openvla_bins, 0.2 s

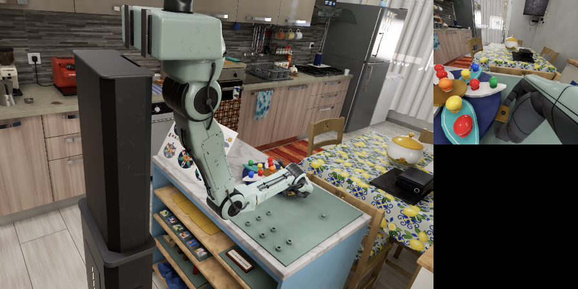R 345 224 1444, -26 60 76, 91 -10 40, 32, tips 19 21 149, 20 91 150, 8 53 89, -13 49 80. Base. Camera 812, 11 -90 -43

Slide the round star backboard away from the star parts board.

128 129 128 128 128 128 70 128 128 128 128 128 128 128 128 128 128 128 128 128 128 128
